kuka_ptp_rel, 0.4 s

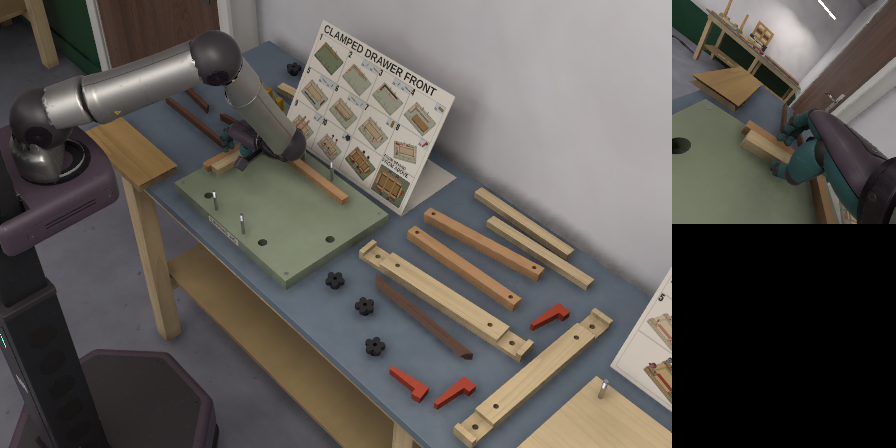R joints 35 72 18 85 -139 -64 32, 488 9 58, 0 42 -91, -1 91 42, 32, tips 15 24 124, 24 70 126, 6 70 125, -10 40 65, -22 40 58. Torso joints 830. Base. Camera -402 -1351 1440, 47 53 -71, 74 -67 0

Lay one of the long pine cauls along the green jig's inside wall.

PTP_REL {A1 1.65, A2 -7.48, A3 1.11, A4 3.10, A5 2.36, A6 -0.51, A7 4.42}
GRIP(32.5)
SET_ring({ring_x 0.1, ring_y 0.1, ring_z 1.3})
SET_little({little_x 0.4, little_y -0.1, little_z 1.1})
SET_torso({t1 -0.9})
